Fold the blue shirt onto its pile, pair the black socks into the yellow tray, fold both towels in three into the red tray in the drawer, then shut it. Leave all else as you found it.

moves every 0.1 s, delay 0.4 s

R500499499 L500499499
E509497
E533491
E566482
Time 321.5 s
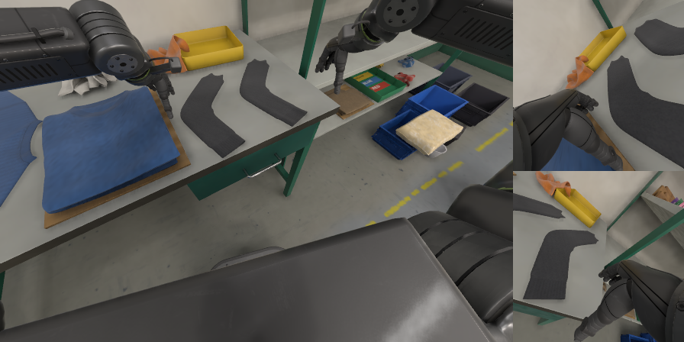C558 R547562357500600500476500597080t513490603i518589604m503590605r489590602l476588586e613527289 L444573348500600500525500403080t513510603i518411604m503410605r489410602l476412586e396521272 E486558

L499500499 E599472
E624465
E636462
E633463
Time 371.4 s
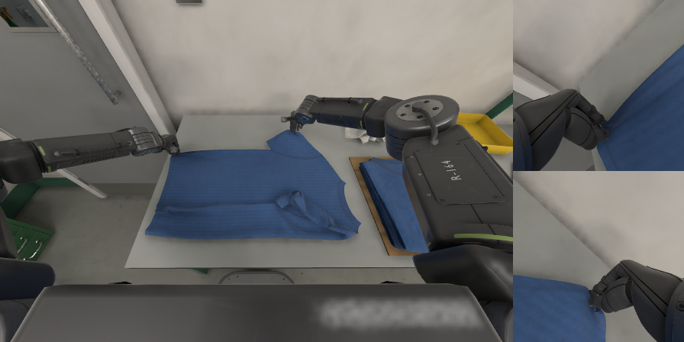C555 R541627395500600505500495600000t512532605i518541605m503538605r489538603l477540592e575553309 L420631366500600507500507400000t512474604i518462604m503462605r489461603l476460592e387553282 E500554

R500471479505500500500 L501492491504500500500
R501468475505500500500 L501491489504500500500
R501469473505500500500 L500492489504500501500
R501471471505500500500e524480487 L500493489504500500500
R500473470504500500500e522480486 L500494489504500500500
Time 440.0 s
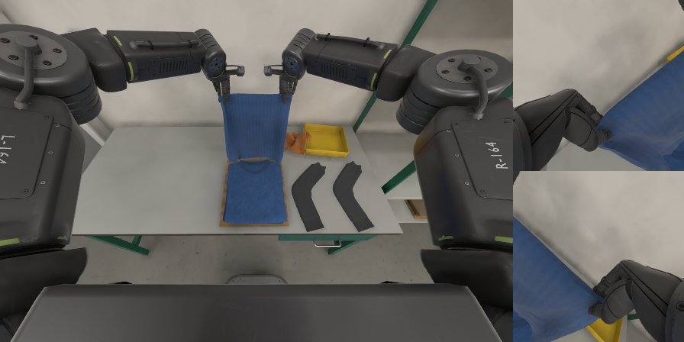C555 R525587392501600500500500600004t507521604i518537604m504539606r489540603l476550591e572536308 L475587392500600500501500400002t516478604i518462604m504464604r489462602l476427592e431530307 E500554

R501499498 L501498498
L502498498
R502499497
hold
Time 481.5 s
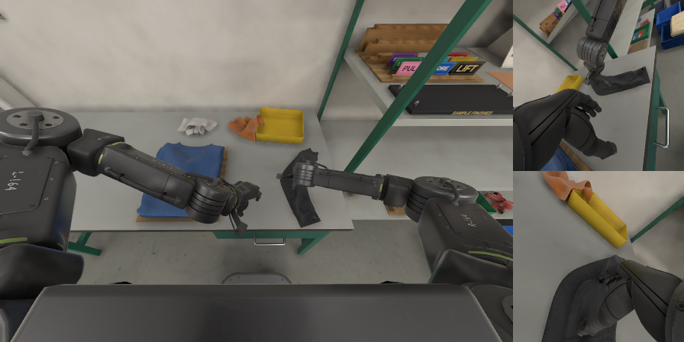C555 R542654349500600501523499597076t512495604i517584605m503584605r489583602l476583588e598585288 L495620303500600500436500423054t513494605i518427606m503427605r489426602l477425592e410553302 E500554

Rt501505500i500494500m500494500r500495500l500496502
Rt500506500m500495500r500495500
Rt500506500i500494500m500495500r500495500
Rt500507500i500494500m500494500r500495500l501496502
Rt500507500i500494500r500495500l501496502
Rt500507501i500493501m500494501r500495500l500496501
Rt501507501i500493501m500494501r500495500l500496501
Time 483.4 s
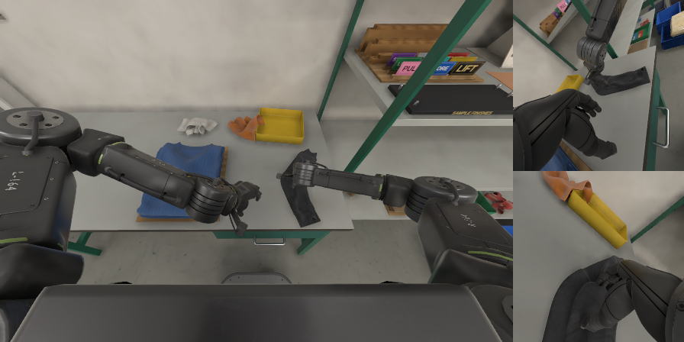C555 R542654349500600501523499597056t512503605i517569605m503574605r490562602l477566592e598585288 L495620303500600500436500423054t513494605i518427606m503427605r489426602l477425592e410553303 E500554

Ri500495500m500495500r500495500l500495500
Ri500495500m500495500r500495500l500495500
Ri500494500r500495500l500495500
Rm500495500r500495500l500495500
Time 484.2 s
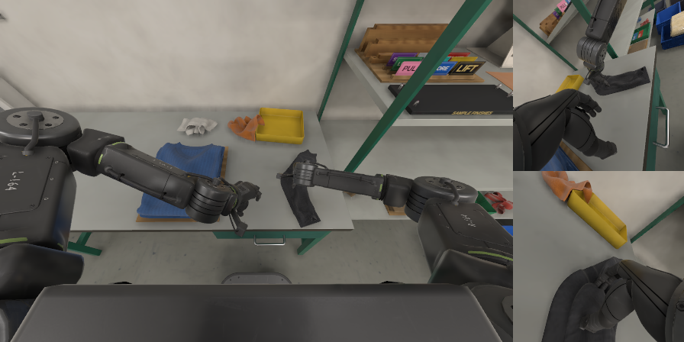C555 R542654349500600501523499597051t512502604i517565606m503567605r489551602l477553592e598585288 L495620303500600500436500423054t513494605i518427606m503427605r489426602l477425592e410553302 E500554

Rm500495500r500494499l501495500
Ri500495500m500495500r500495499l500495500
Ri500495500m500495500l500496500
Ri500495500m500495500
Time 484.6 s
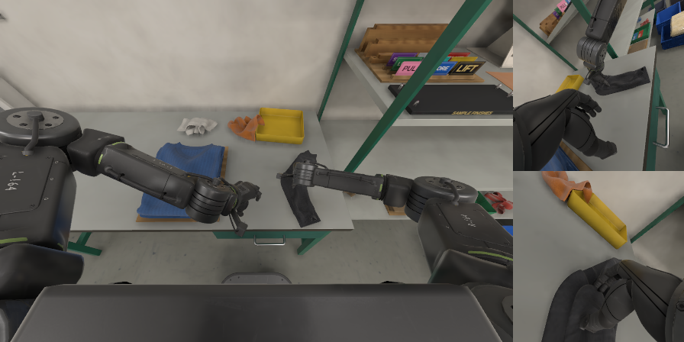C555 R542654349500600501523499597047t512502604i517560605m503562605r489545603l476547592e598585288 L495620303500600500436500423054t513494605i518427606m503427605r489426602l477425592e410553302 E500554

Ri500494500m500495500
Ri500494500m500495500
Ri500493500m500495500
Ri500492499m500494500
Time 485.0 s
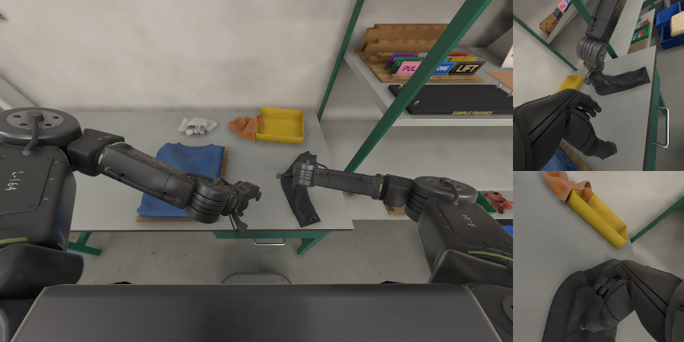C555 R542654349500600501523499597043t512502604i517557606m503558605r489539602l476541592e598584288 L495620303500600500436500423054t513494605i518427606m503427605r489426602l477425592e410553302 E500554

Ri500496499m500494499
Rm500494500
Rm500494499
Rm500494499
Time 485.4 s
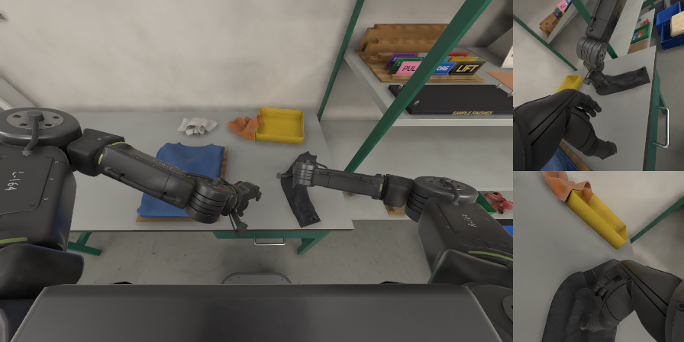C555 R542654349500600501523499597039t512502604i517553606m503555606r489539602l477540592e598584288 L495620303500600500436500423054t513494605i518427606m503427605r489426602l477425592e410553302 E500554

Rt501515500i500493498m501497499r500505500l500505500
Rt502528497i500487495m501495497
Rt503541490i499479491m501489495r500502500l500502500
Rt504537488i498479492m501487496r500497500l500496500
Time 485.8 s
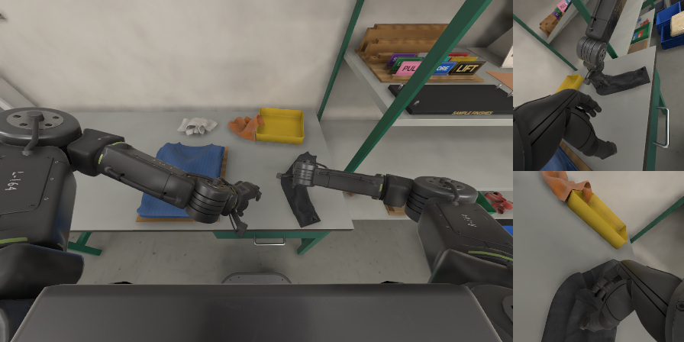C555 R542654349500600501523499597035t512502604i517551606m503550606r489538602l477540592e598584288 L495620303500600500436500423054t513494605i518427606m503427605r489426602l477425592e410553302 E500554

Rt503527489m500489497
Rt503527489i498483493m500490497
Rt504529488i497483491m500489496
Rt504531487
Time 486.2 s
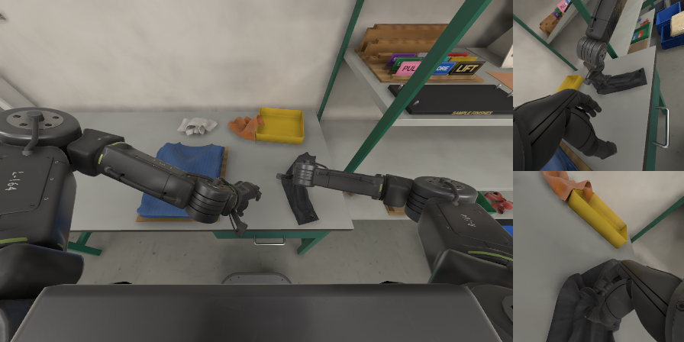C555 R542654349500600501523500597008t512521603i517540602m504544603r489542602l477544592e598585288 L495620303500600500436500423054t513494605i518427606m503427605r489426602l477425592e410553303 E500554

Rt504533486
hold
hold
Rt504534486
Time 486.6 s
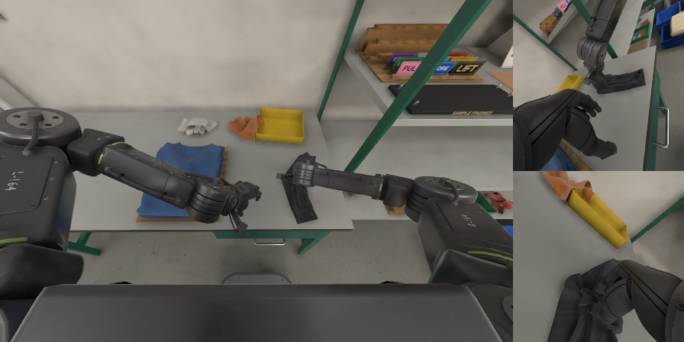C555 R542654349499600501523500597003t512522604i517538604m503539604r489539602l477540592e598585288 L495620303500600500436500423054t513494605i518427606m503427605r489426602l477425592e410553302 E500554

hold
Rt504534485
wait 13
R500498499
R500493499e501494503
R500486499
R500479499
R500475500
R500473500
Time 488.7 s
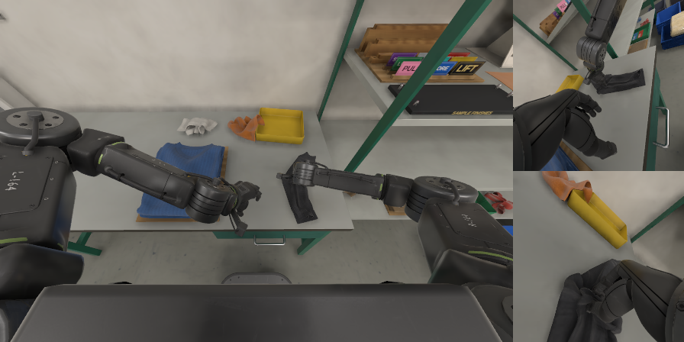C555 R542654349500600500523500597003t513522604i518538604m503539605r489539602l477539592e598584288 L495620303500600500436500423054t513494605i518427606m503427605r489426602l477425592e410553302 E500554

R500473500
R500473500
R500478500
R500483499
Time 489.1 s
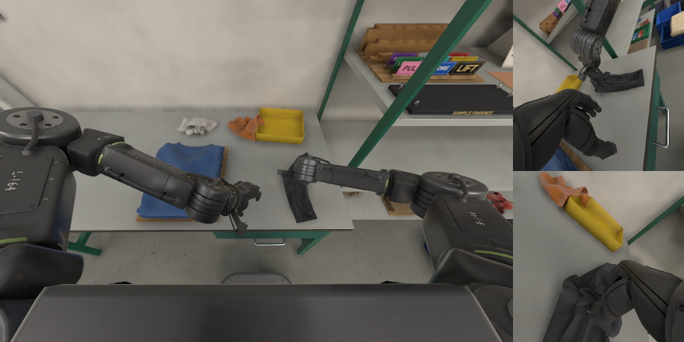C555 R542647349500600501523500597003t513523604i518538604m503539605r489539602l477539592e599581289 L495620303500600500436500423054t513494605i518427606m503427605r489426602l477425592e410553302 E500554

R500489499
hold
hold
hold
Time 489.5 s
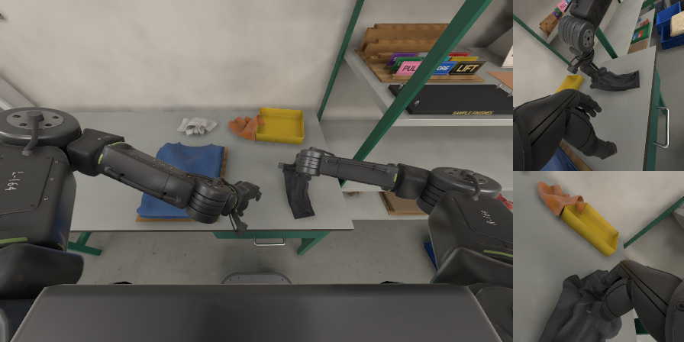C555 R542639349500600501523499597003t513523604i518538604m503539605r489539602l477539592e601578289 L495620303500600500436500423054t513494605i518427606m503427605r489426602l477425592e410553302 E500554

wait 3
R500500499
hold
hold
R500493499
R500485500e502491503
R500475500e503483505
R500468500e504475507
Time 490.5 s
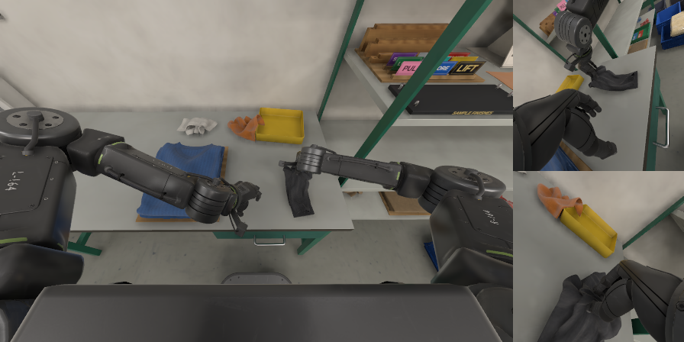C555 R542637349500600501523500597003t513523604i518538604m503539605r489539602l477539592e602577289 L495620303500600500436500423054t513494605i518427606m503427605r489426602l477425592e410553302 E500554

R500463500e504466509
R501462501e504460509
R502462501e503462507
R502462502e502465505
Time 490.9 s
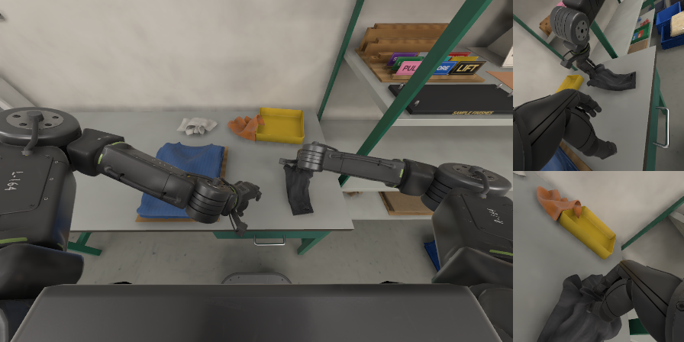C555 R542634349500600501523500597003t513523604i518538604m503539605r489539602l477539592e602574290 L495620303500600500436500423054t513494605i518427606m503427605r489426602l477425592e410553302 E500554

R502463502500501499500e501467504
R503464502502502499500e500468503
R505464503504504498500e500468501 Le500499500
R508465505506505498500e500469500
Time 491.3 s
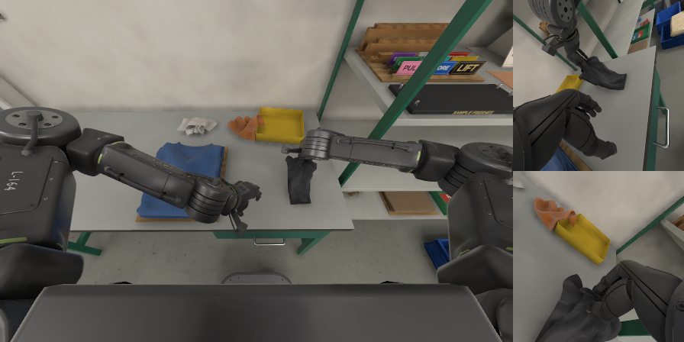C555 R542621350499600501523499597003t513523604i518538604m503539605r489539602l477539592e604562292 L495619303500600500436500423054t513494605i518427606m503427605r489426602l477425592e410553302 E500554

R511466507506506498500e501467498
R514466509507507498500e499464497
R516467510507507498500e498463496
R517468511507506497500e497464495
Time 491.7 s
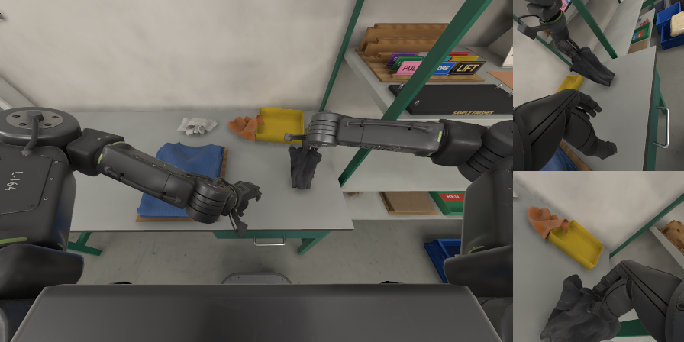C555 R543611351500600502524498597003t513523604i518538604m503539605r489539602l477539592e605552293 L495620303500600500436500423054t513494605i518427606m503427605r489426602l477425592e410553302 E500554

R515472510506505498500e497469495
R512478508505504498500e496475496
R508486505503503499500e496484498
hold
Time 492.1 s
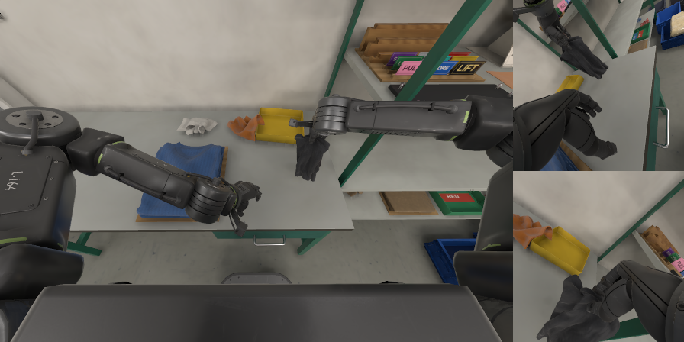C555 R548598354503599511532489594003t512523604i518538604m503539605r489539602l477539592e605540292 L495619303500600500436500423054t513494605i518427606m503427605r489426602l477425592e410553302 E500554

hold
hold
hold
hold
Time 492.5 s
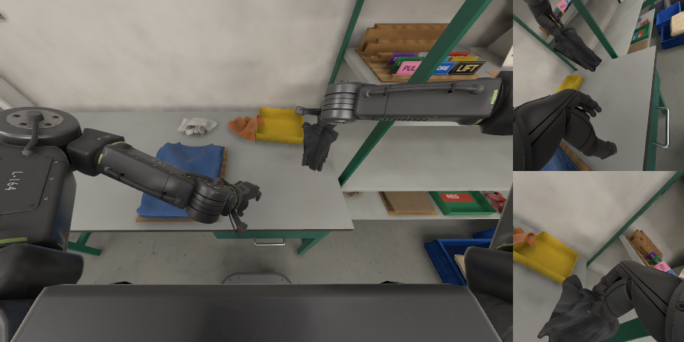C555 R552591357506599516536483592003t512523604i518538604m503539606r489539602l477539592e604531290 L495620303500600500436500423054t513494605i518427606m503427605r489426602l477425592e410553302 E500554

hold
hold
hold
hold
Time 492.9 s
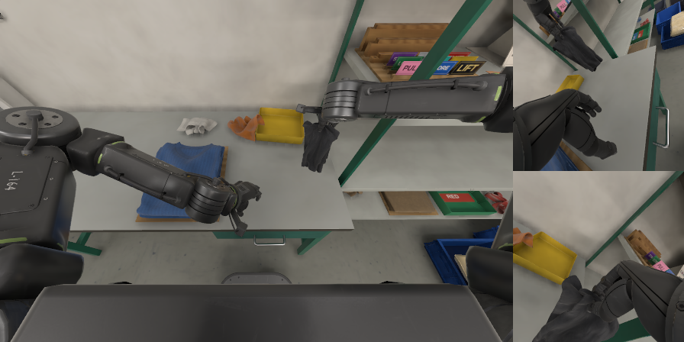C555 R553590358506598516537483591003t512523604i518538604m503539606r489539602l477539592e604530290 L495620303500600500436500423054t513494605i518427606m503427605r489426602l477425592e410553302 E500554

hold
B501501500
B504507500
B511516500
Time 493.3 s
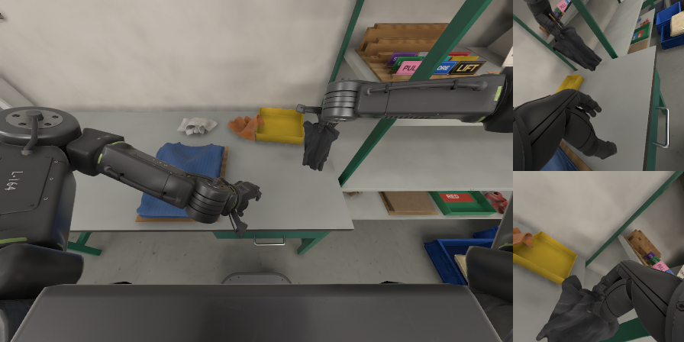C555 R553590358506598516537483591003t512523604i518538604m503539606r489539602l477539592e604530290 L495620303500600500436500423054t513494605i518427606m503427605r489426602l477425592e410553302 E500554

B519527500
B526537501
B531544501
B534549501
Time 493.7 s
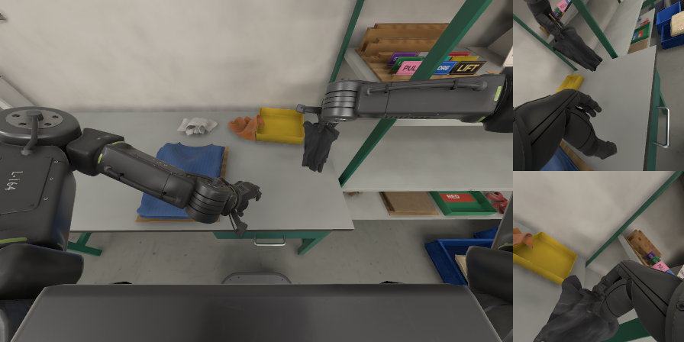C555 R553590358506598517537482591003t512523604i518538604m503539606r489539602l477539592e603530290 L495619303499600500436500423054t513494605i518427606m503427605r489426602l477425592e409553303 E500554

B535551500
B535551500
B534549501
R500499498 B531544501
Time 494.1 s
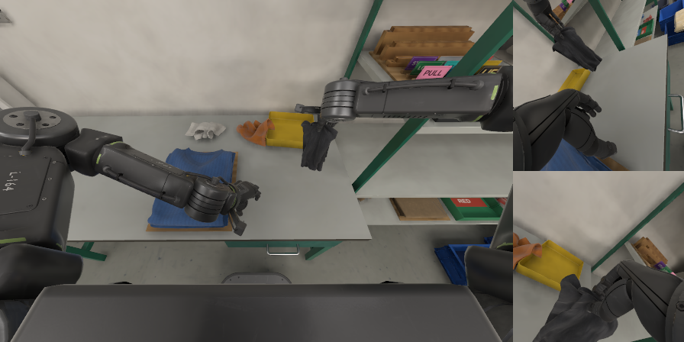C555 R552590358506598516537483591003t512523604i518538604m503539606r489539602l477539592e603530291 L495620303500600500436500423054t513494605i518427606m503427605r489426602l477425592e409553302 E500554

B525536501
B519527500
B512517500
hold
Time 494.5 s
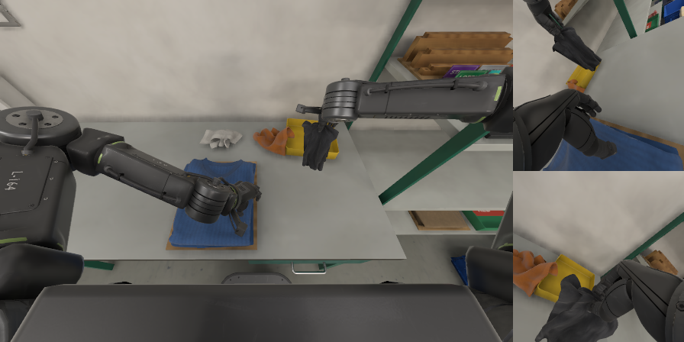C555 R553590358506598516537483591003t512523604i518538604m503539606r489539602l477539592e604530290 L495619303500600500436500423054t513494605i518427606m503427605r489426602l477425592e410553302 E500554

L503499498
hold
hold
hold
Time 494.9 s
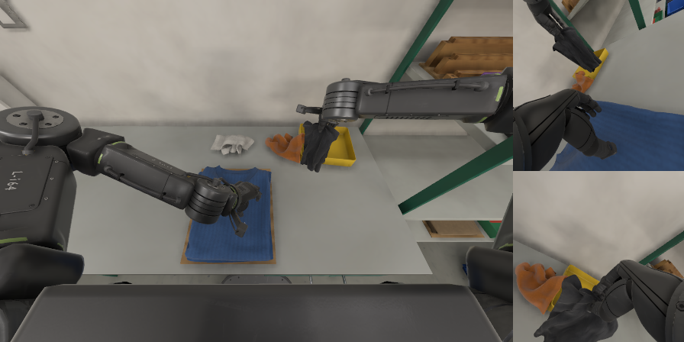C555 R553590357506598516537482591003t512523604i518538604m503539606r489539602l477539592e606530288 L496620302500600500436500423054t513494605i518427606m503427605r489426602l477425592e412553301 E500554

hold
hold
hold
hold
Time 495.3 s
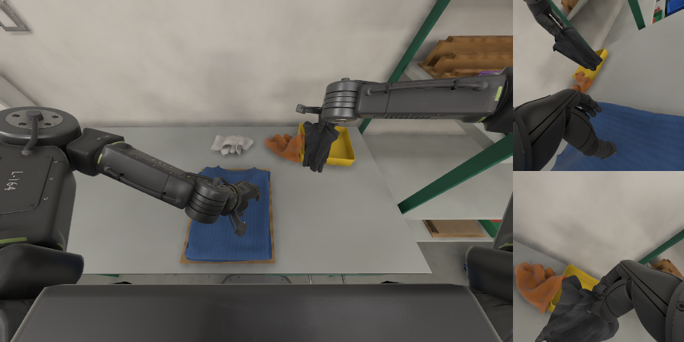C555 R553589358506598517537482591003t512523604i518538604m503539606r489539602l477539592e603530290 L495619303500600500436500423054t513494605i518427606m503427605r489426602l477425592e409553303 E500554

hold
hold
hold
hold
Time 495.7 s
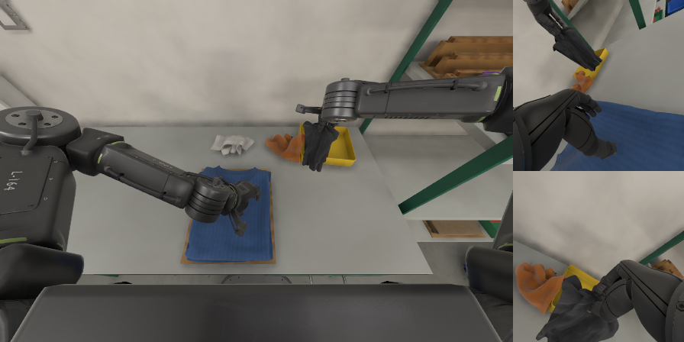C555 R553590358506598516537483591003t512523604i518538604m503539606r489539602l477539592e604530290 L495620303500600500436500423054t513494605i518427606m503427605r489426602l477425592e410553302 E500554

hold
hold
hold
hold
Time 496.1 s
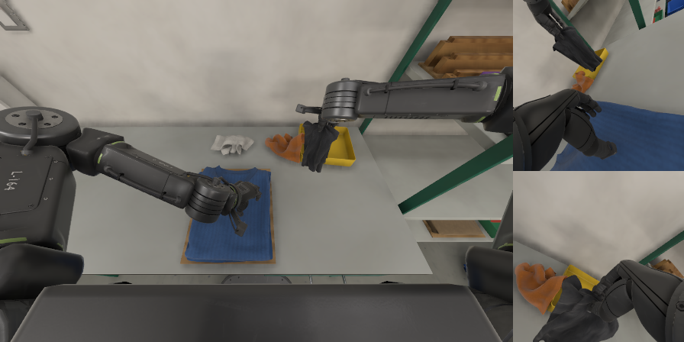C555 R553590358506598516537483591003t512523604i518538604m503539606r489539602l477539592e604530290 L495620303500600500436500423054t513494605i518427606m503427605r489426602l477425592e410553302 E500554

hold
hold
hold
hold
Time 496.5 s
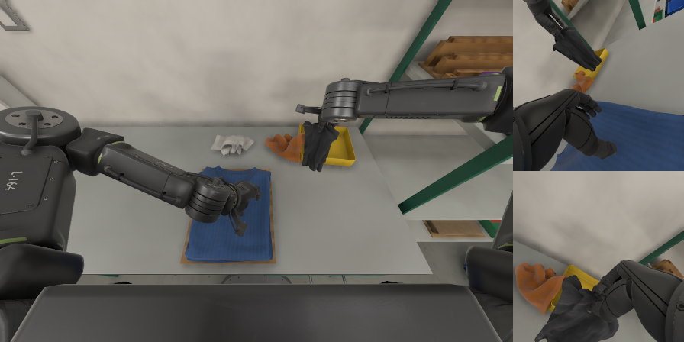C555 R553590358506598516537483591003t512523604i518538604m503539606r489539602l477539592e604530290 L495619303500600500436500423054t513494605i518427606m503427605r489426602l477425592e410553302 E500554

hold
hold
R504499503501501499500
R508498508502502499500
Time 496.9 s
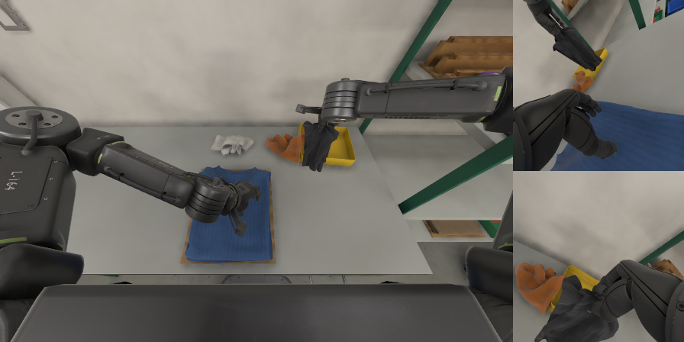C555 R553590358506598516537483591003t512523604i518538604m503539606r489539602l477539592e604530290 L495619303500600500436500423054t513494605i518427606m503427605r489426602l477425592e410553302 E500554

R515497514503503498500
R520497519504503498500
R523497522505504497500
R524497524506504497500
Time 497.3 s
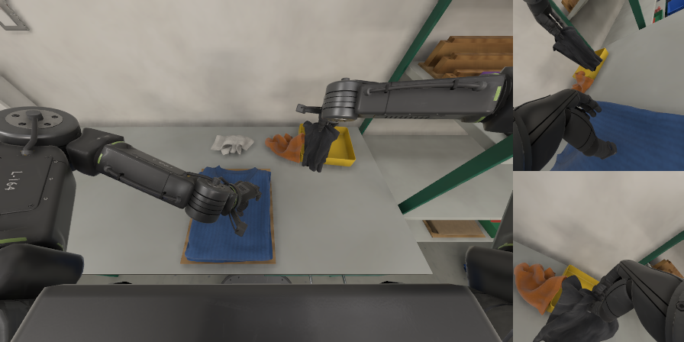C555 R553590359507598517537482591003t512523604i518538604m503539606r489539602l477539592e604530290 L495619303500600500436500423054t513494605i518427606m503427605r489426602l477425592e410553302 E500554

R524497524506504497500
R524498524506504497500e497501503
R523498523506505497500e496501504
R523498523506505497500
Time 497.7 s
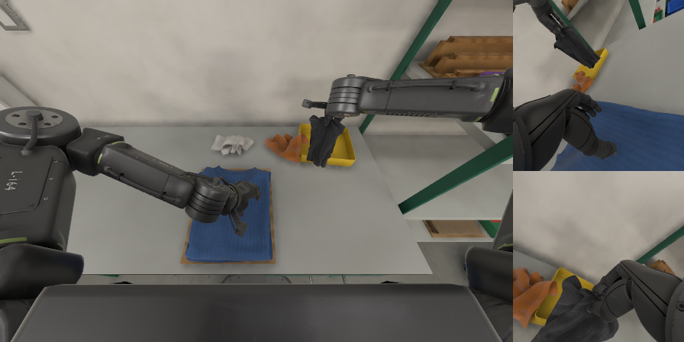C555 R560589365510597521540477589003t512523604i518538604m503539606r489539602l477539592e605531290 L495619303500600500436500423054t513494605i518427606m503427605r489426602l477425592e410553302 E500554

R523498523506505497500
R523499524506504497500
R522499524506504497500
R522499524506504497500
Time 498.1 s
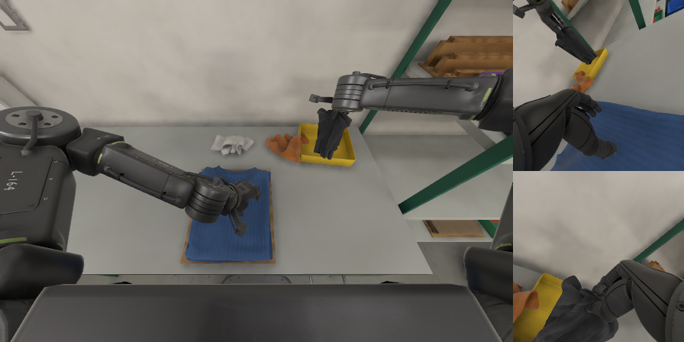C555 R567588373513596526543471585003t512523604i518538604m503539606r489539602l477539592e604532290 L495619303500600500436500423054t513494605i518427606m503427605r489426602l477425592e410553302 E500554

R522500524506505497500
R523500524506505496500
R525502526506505496500e488507511
R526504529506505496500
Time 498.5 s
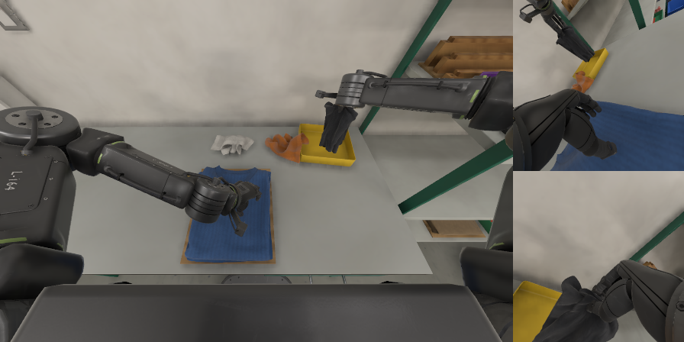C555 R576588383519593531547464580003t512523604i518539604m503540606r489539602l477539592e603534292 L495619303500600500436500423054t513494605i518427606m503427605r489426602l477425592e410553302 E500554

R527506530506505496500
R526508530506505495500
R525511528506505495500
R523512526507505495500
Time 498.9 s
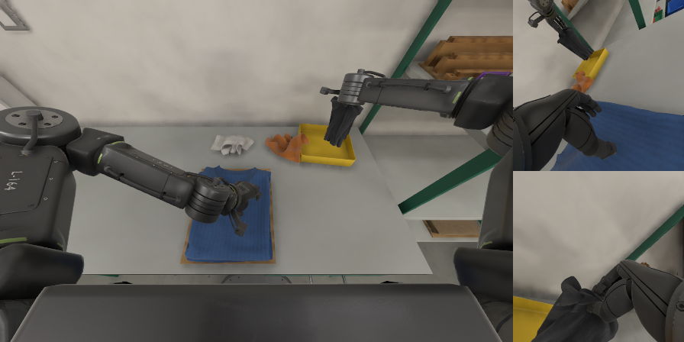C555 R585589392524590536550457575003t512523604i518539604m503540606r489539602l477539592e601537295 L495619303500600500436500423054t513494605i518427606m503427605r489426602l477425592e410553302 E500554

R518514520507505496500
R513515514506504496500
R507519508505504497500
R503523503503504498500
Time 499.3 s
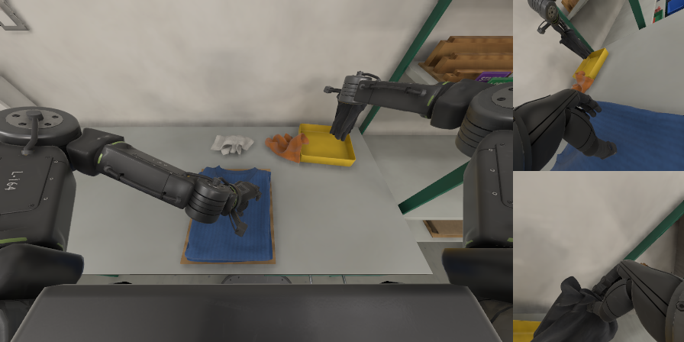C555 R594592402531587540552450569003t511524604i518539604m503540606r489539602l477539592e595541299 L495620303500600500436500423054t513494605i518427606m503427605r489426602l477425592e410553302 E500554

R500530500e483520508
R499534499501503499500
R498535498500503500500
R497532497499504501500
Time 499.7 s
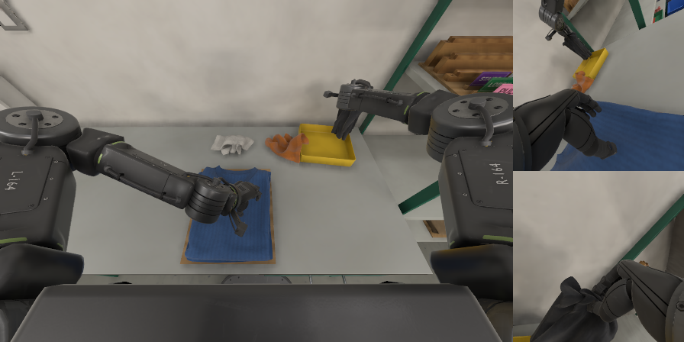C555 R599598407536583543553444563003t511524604i518539604m503540606r489539602l477539592e589548303 L495620303500600500436500423054t513494605i518427606m503427605r489426602l477425592e410553302 E500554

R492529493498504502500
R487527488498504502500m502488493
R481525484498505502500
R478523481497505502500
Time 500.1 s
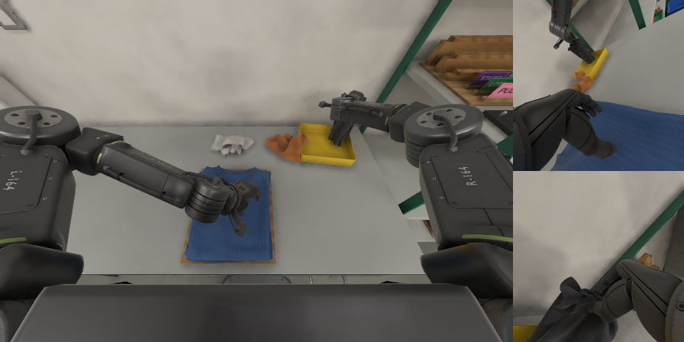C555 R599609408538582542555443561003t511524604i518539604m503540606r489539602l477539592e584555306 L495619303500600500436500423054t513494605i518427606m503427605r489426602l477425592e410553302 E500554

R476522480497505503500
R475522480497505503500
R476522481497505503500e487506503
R477522482497504503500e487508503
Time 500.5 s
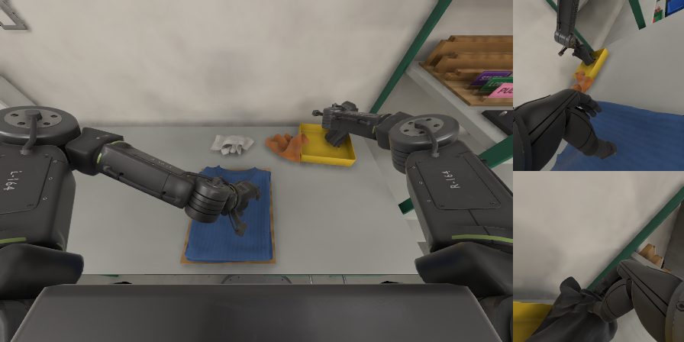C555 R595618404538584538560446559003t511524604i518539604m502540606r489539602l477539592e581560306 L495619303500600500436500423054t513494605i518427606m503427605r489426602l477425592e410553302 E500554

R478521483497504503500
R478521483497504503500
R478521484497504504500
R478520484497503504500
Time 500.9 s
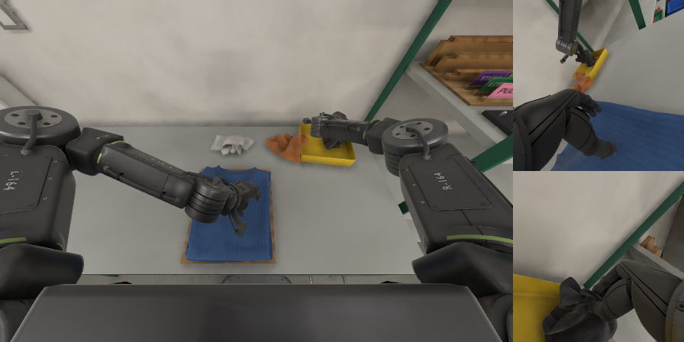C555 R586626398537587533565450558003t511524604i518539604m502540606r489539602l477539592e579563307 L495619303500600500436500423054t513494605i518427606m503427605r489426602l477425592e410553302 E500554

R480517486497503503500
R484513488498502502500
R491507492
hold
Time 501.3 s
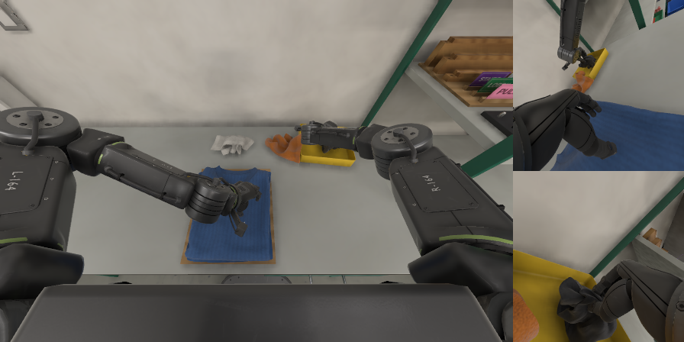C555 R580634393536589529569454556003t511524604i518539604m502540606r489539602l477539592e576566307 L495620303500600500436500423054t513494605i518427606m503427605r489426602l477425592e410553302 E500554

R499500498t506533485
hold
hold
hold
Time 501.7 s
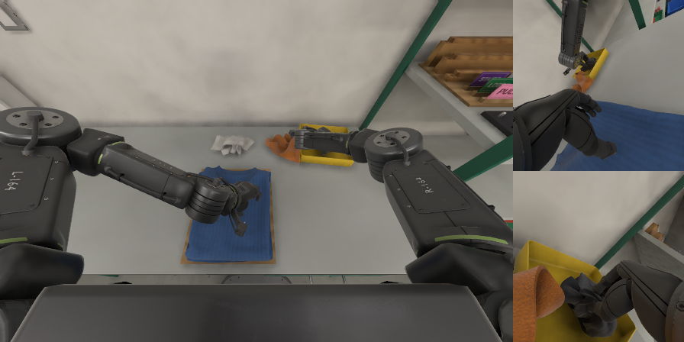C555 R574639389534590526571457556003t510524604i518539604m502540606r489539602l477539592e573569307 L495620303500600500436500423054t513494605i518427606m503427605r489426602l477425592e410553302 E500554

hold
R499501498499500501500
R497504497498500502500
R496508495497500504500
R494511494497500505500
R494513493496500505500
R494514493496500505500
R494511495497500505500
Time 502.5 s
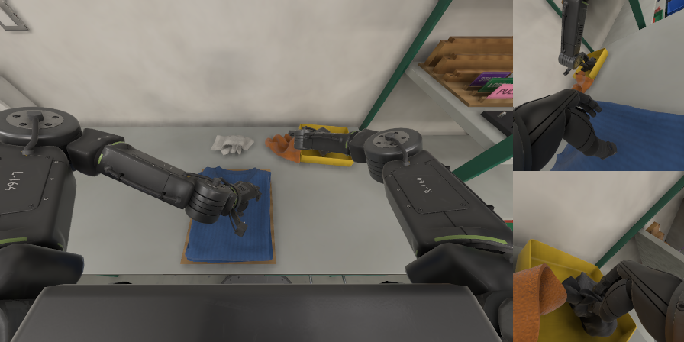C555 R574640389533591525572459556003t510524604i518539604m502540606r489539602l477539592e573569307 L495620303500600500436500423054t513494605i518427606m503427605r489426602l477425592e410553302 E500554

R495509496497500504500
hold
R499502497
hold
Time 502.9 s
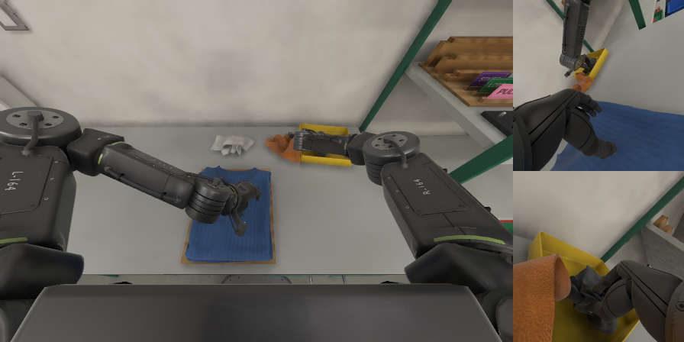C555 R572644387528594521574465558003t510524604i518539604m502539606r489539602l477539592e573571307 L495620303500600500436500423054t513494605i518427606m503427605r489426602l477425592e410553302 E500554

hold
hold
hold
hold
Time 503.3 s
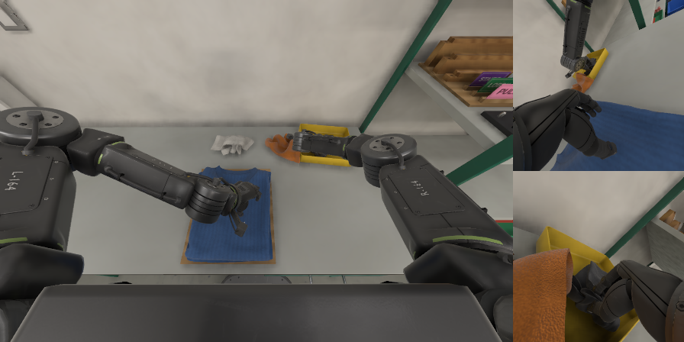C555 R570647386524595519575469559003t510524604i518538604m502539606r489539602l477539592e572572306 L495620303500600500436500423054t513494605i518427606m503427605r489426602l477425592e410553302 E500554

R501498499
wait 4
Rt506531487i497485492m502491495r500501501l500502500
Rt504518495i499499499m501504499r499510502l497508502
Rt502498500i501520503m500520501r499523501l498522502
Rt502487501i500528501m500525500r499526500l500527500
Rt502482501i499525499m501521499r500520499
Rt501486500i499516498m501512498r502510499
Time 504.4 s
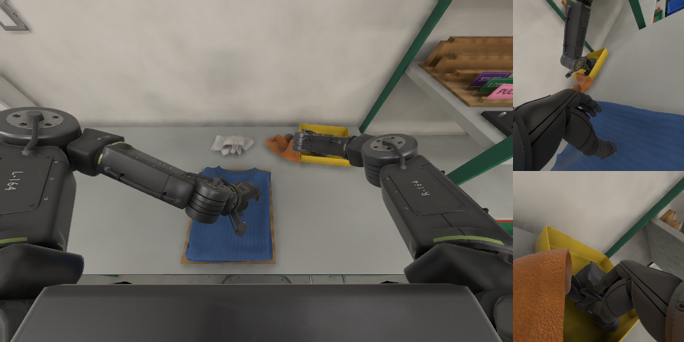C555 R570646386524595519575469559003t510523604i518538604m502539606r489539602l477539592e573572306 L495620303500600500436500423054t513494605i518427606m503427605r489426602l477425592e410553302 E500554

Rt500495500i499506499m500506499r502504499l501505499
Ri500501500
hold
hold
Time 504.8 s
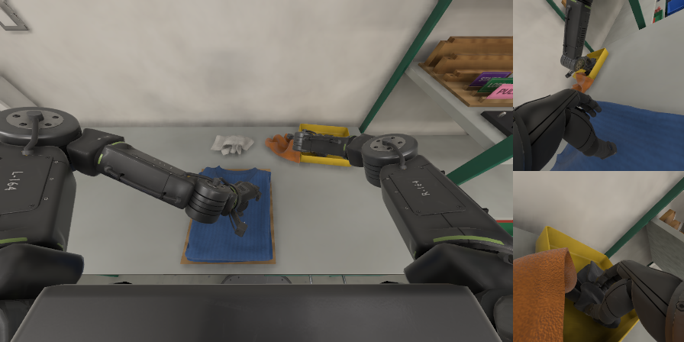C555 R570646386524595519575469559034t513515605i518563606m503562606r488564603l476565593e573572306 L495620303500600500436500423054t513494605i518427606m503427605r489426602l477425592e410553302 E500554

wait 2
R498494497
R495487495e504490502
R491478492500498500500e510482502
R487472489499496501500e515476501
